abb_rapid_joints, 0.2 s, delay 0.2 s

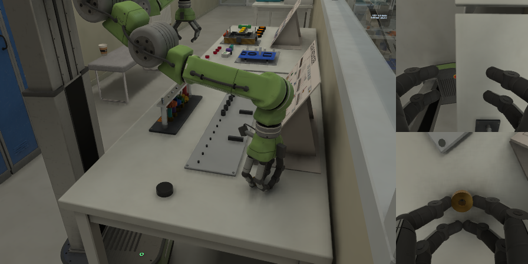R joints 18 43 0 39 150 98 86, 604 -368 15, -1 -1 -100, 69 72 -1, 23, tips 18 -19 146, 18 20 146, -18 8 143, -18 -7 142. L joints 58 -31 83 58 125 142 -124, 276 509 170, 0 0 -100, 98 -19 0, 59, tips 18 38 138, 18 -37 138, -18 -38 138, -18 38 138. Torso joints 837. Base. Camera 528 -1045 544, -12 86 -49, 99 12 -3
T_ROB_R: MoveAbsJ [17.9,42.6,-0.2,38.9,149.9,97.7,86.0], vmax, fine, tool0;
T_ROB_R: g_MoveTo 22.8;
T_ROB_R: Set_thumb [18.1,-19.0,145.9];
T_ROB_R: Set_index [18.4,19.8,146.4];
T_ROB_R: Set_middle [-18.4,8.2,142.5];
T_ROB_R: Set_ring [-18.4,-6.8,142.1];
T_ROB_L: MoveAbsJ [58.1,-31.0,82.8,58.0,124.9,141.6,-124.2], vmax, fine, tool0;
T_ROB_L: g_MoveTo 58.7;
T_ROB_L: Set_thumb [18.3,37.5,137.7];
T_ROB_L: Set_index [18.4,-37.2,137.8];
T_ROB_L: Set_middle [-18.4,-37.9,137.9];
T_ROB_L: Set_ring [-18.4,37.9,138.0];
Set_torso [837.2];
Set_base [0.0,0.0,0.0];

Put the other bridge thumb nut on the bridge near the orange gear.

T_ROB_R: MoveAbsJ [17.8,40.2,2.1,41.8,148.2,101.5,83.9], vmax, fine, tool0;
T_ROB_R: g_MoveTo 8.4;
T_ROB_R: Set_thumb [18.1,-10.3,143.0];
T_ROB_R: Set_index [18.4,7.4,142.7];
T_ROB_R: Set_middle [-18.4,7.4,142.4];
T_ROB_R: Set_ring [-18.4,-6.0,142.0];
T_ROB_L: g_MoveTo 58.9;
T_ROB_L: Set_thumb [18.2,38.5,137.9];
T_ROB_L: Set_index [18.4,-37.6,138.0];
T_ROB_L: Set_middle [-18.4,-37.8,138.0];
T_ROB_L: Set_ring [-18.4,38.0,137.9];
Set_base [0.0,-0.1,0.0];
